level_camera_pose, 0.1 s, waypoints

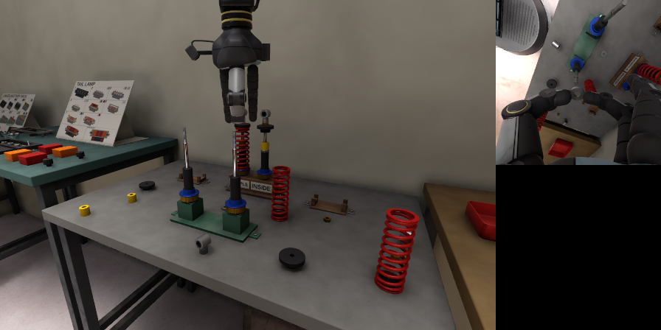R -19 73 556, 1 100 1, 2 -1 100, 19, tips 0 -24 158, 30 95 176, 0 18 161, -30 100 174. Camera 343, 0 30 95, 100 0 0
R495518389501600501502499600019t500500500i500500500m500500500r500500500

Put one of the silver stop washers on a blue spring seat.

R493527388500600500503500600004t500507497m500491496
